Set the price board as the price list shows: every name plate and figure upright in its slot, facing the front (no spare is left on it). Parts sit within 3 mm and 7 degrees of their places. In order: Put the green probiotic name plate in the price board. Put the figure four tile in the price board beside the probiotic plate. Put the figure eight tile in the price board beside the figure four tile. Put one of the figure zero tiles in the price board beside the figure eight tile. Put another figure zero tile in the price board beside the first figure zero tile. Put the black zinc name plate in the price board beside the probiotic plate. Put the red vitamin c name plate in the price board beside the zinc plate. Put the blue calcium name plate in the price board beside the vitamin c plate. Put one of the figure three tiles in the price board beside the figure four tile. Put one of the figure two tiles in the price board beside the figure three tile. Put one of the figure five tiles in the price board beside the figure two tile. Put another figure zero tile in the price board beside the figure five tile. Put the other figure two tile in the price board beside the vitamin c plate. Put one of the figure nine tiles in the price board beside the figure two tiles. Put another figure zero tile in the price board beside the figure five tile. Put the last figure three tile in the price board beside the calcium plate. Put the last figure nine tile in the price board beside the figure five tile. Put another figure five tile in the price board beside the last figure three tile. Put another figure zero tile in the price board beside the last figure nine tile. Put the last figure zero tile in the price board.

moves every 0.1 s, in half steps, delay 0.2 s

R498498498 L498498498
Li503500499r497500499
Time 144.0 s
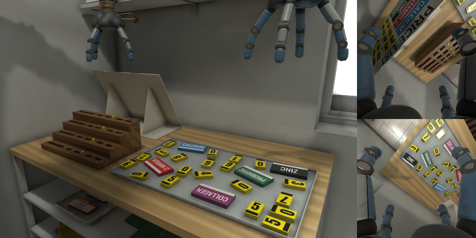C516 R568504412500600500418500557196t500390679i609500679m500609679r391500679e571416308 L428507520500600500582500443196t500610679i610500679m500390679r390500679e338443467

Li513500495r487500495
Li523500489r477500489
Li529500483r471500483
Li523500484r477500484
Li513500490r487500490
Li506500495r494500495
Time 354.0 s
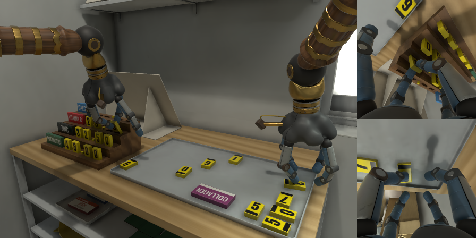C516 R582582402515599507591484538057t500462678i539500679m500538679r461500679e553446318 L441559455505593537446534423008t500513679i616500677m500486679r384500677e360482359

R480502508 L498500502491500504500
R482502508t500496502 L503500507484500507500
R489500504 L504502511479502512500
R494490499t500495502 L507502514474502515500
R495478497500500500500t500495502 L509504514474500517500t500495497m500507497r501500500
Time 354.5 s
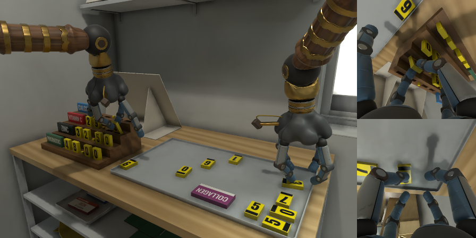C516 R580581403515599507591483538056t500463678i539500679m500538679r461500679e552446319 L442560456499596528444523420007t500514679i616500677m500487678r384500677e362478371

R482474490496500507500t500499500 L508508512476500515500t500498499m500502499r501500500
R466478485492500517500t500502499 L504508509481500510500t500501500m500499500r499500500
R461488483492500521500e500496510 L501502504489500506500t500502500r499500500
R465496484492500521500e494500517 L496500499t500502500m500497501
R477498491495500513500e492502517 Lm500496501e501492513
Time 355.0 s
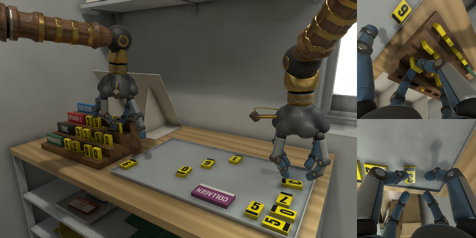C516 R574577401506600502592494539059t500460679i539500679m500538679r461500679e555444316 L444561458487599510443501418009t500516680i616500677m499487678r383500677e372467388

Lt500501500m501496501
R496498499 Lm501496501
Lm500495502
Lm500494502
hold
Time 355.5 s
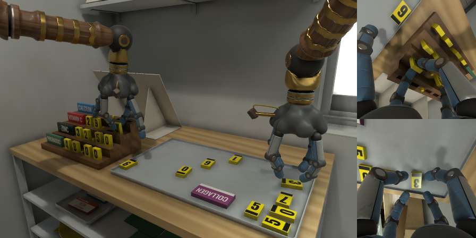C516 R571578400500600500592500539058t500461679i539500679m500538679r461500679e555445317 L444561458487599510443501418011t500517679i616500677m499486677r383500677e372467389

R499496496 Lm501493503
R499494496 Lm501493503
Lm501492503
hold
Lm501491504
hold
R500506498 L498494500m501490505
R502518498 L498484500
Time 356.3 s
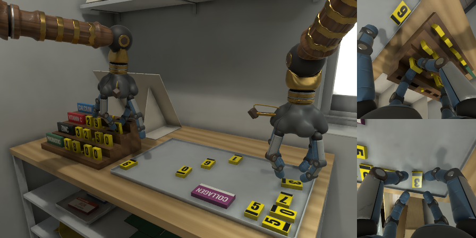C516 R571577399500600500592500539058t500461679i539500679m500538679r461500679e555444316 L444561458487599510443501418012t500517679i616500677m500486677r383500677e372467389

R502526500 L500468498498500498500t500503500i510500495m501488504r491500495
R500528500 L501454494498498498500i519500489m501490503r483500491
R498524498 L506446483491490492500i523500486m500499499r479500487
R497516495 L511446470481478482500i518500488m499505498r482500487
R497510497t500505500i495500500m500494500r506500500 L515450460474466476500t500500499i512500491m499507497r490500491
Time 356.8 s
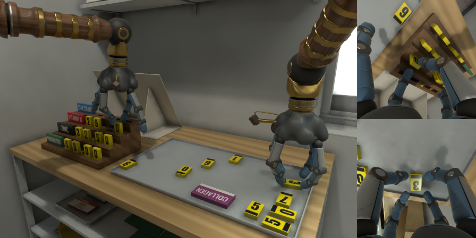C516 R572584400499600500592501539058t500461679i539500679m500538679r461500679e550448321 L445554457489599509444501417028t500520679i629500670m501473682r370500671e369468388

R496504499t500511500i489500500m500489500r511500500 L516456454469456475500r490500492
Rt500501500i499500500m500498500r502500500 L518464453466452476500i504500497
Rt500503498i494500497m500494497r506500497 L522470454465448482500r493500494
Rt500504497i492499496m500492496r508500496 L522474454464446488500i501500499r495500496
R497500497500500500500i492500497 L520478453463446492500i501500499
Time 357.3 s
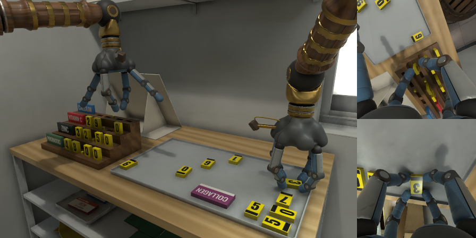C516 R572586399500600500592500539048t500466679i534500679m500533679r466500679e549449322 L451542445512598483477486404021t500520678i646500658m500480679r358500661e368471383

L520480453464446496500e504504491
Ri495499498m498494498 L520484453465446501500
R498494498r506502498 L520486455464446505500
R498488498i495498498 L520490453463446509500
R492472498500498500500 L519494457467450511500
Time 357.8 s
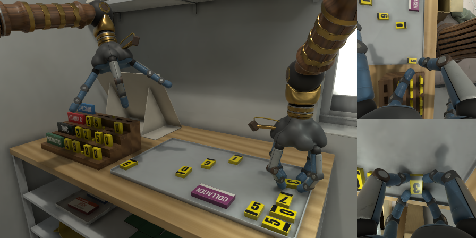C516 R572586399500600500592500539044t500467678i531501677m501531678r469499678e549449322 L458536432530588463526455414021t500520678i644500659m500480679r354500658e369474377

R482454500500496500500e526478483 L519496461469456512500
R467444503503480505500e532474474 L516498465473464511500
R450446506510454510500e529478467 L513500470481472510500
R436452505515438515500e524484464 L509500475489482506500
R432458504517432516500e519488469 L508502479496492501500
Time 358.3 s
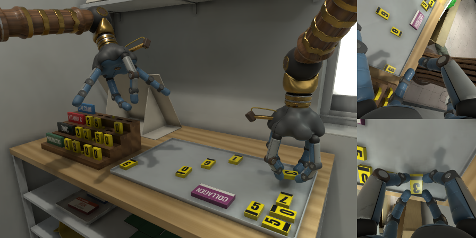C516 R567576400498600502587501549044t500467678i531501677m501531678r469499678e557444313 L464535421538580453562440449021t500520678i644500659m500480679r354500657e371476372

R431464506519430514500e512492474 L505502485
R431466506522430513500i495497499m497494498r506503498e509494477 L502500492
R429468507525432509500e507496477
R427472507527434508500e503500478
R427472505529434508500e500504480
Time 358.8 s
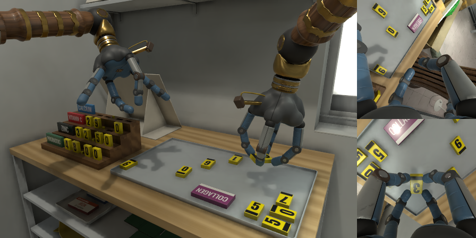C516 R549566402481597513540495592044t500467678i531501678m501531678r469499678e561441304 L466535418540579453566440455021t500520678i644500659m500480679r354500657e371477370

R429472505531434507500e498506481
R429474505534436505500e496510481
R427476507536438504500i495497497m496494497e492514482
R425476507538440502500e490516481
R425478507541440499500
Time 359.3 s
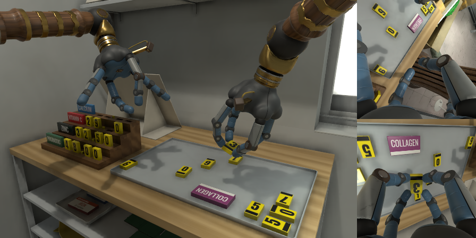C516 R529559404465590524480467592044t500467678i531500678m501531678r469499678e561442297 L466535418540579453566440455021t500520678i644500659m500480679r354500657e371477370

R427478507542442497500
R425478507544444497500
R425480507546446495500
R425480507548448494500
R423480506551448492500e472532488
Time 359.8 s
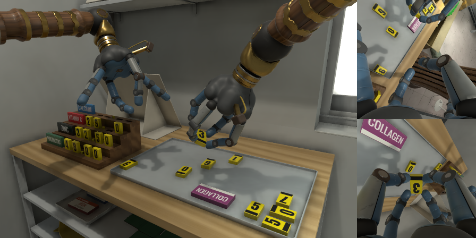C516 R508553407450579534438439550044t500467678i531500677m501531678r468499678e557448291 L466535418540579453566440455021t500520678i644500659m500480679r354500657e371477370

R423480508551450490500i496497499m496495498r507504497
R422480510553454491500
R421482508553456489500
R427482509543466491500
R435484509523482497500
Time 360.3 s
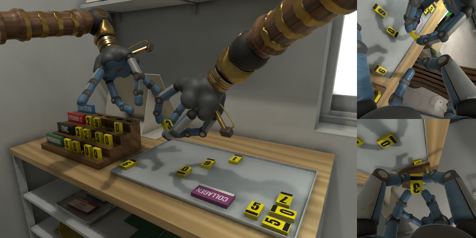C516 R487548410438565543424437484044t500467678i531500678m501531678r469499678e547458286 L466535418540579453566440455021t500520678i644500659m500480679r354500657e371477370

R454488505e493506515
R477494501
R496498499500500500500
hold
hold
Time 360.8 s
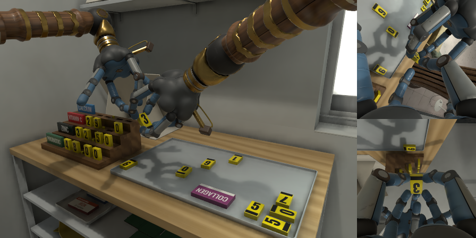C516 R475545412434560545425443466044t500467678i531500678m501531678r469499678e545460287 L466535418540579453566440455021t500520678i644500659m500480679r354500657e372477370

hold
hold
R496500499 L497498497
L497498497
Ri496496498m495494498r507504497
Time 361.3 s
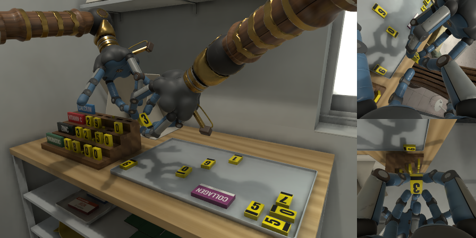C516 R475545411434560545425443465044t500467678i531500678m501531678r469499678e545460287 L466535418540579453566440455021t500520678i644500659m500480679r354500657e371477370

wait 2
L505512495500498502500
L512524490
L515526489
L510522490
L506514491
